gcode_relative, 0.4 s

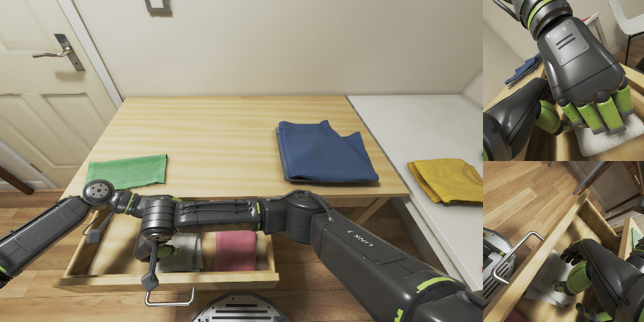R 265 210 759, 8 -26 -96, -6 96 -27, 48, tips 15 15 124, 21 78 125, 4 78 125, -12 79 122, -27 81 109. L 345 199 763, -6 -33 -94, -7 94 -33, 49, tips 15 -15 124, 21 -79 126, 4 -79 125, -13 -78 122, -28 -81 109. Base. Head 0 49. Camera 100 3 1346, 66 0 -75, 0 -100 0

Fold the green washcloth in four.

T1 G91 G1 X4.6 Y0.2 Z32.1 A5.7 B0.5 C0.5 S48.4
T2 G91 G1 X3.7 Y-0.3 Z30.9 A5.7 B0.4 C0.4 S48.6
